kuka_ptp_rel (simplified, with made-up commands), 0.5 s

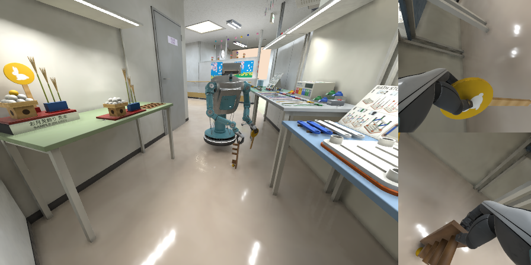R joints 51 14 -63 71 23 -41 8, 542 -27 334, -5 -8 -100, 70 71 -9, 6, tips 14 32 124, 21 53 125, 5 55 125. L joints 1 27 -31 105 -40 -68 55, 372 312 347, -9 46 -88, -99 -16 2, 3, tips 14 -36 124, 20 -54 126, 3 -55 125. Torso joints 20. Base. Camera 1787 -908 1036, -88 29 -37, 32 95 -1

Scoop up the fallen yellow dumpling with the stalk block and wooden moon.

R: GRIP(0.0)
L: GRIP(0.0)
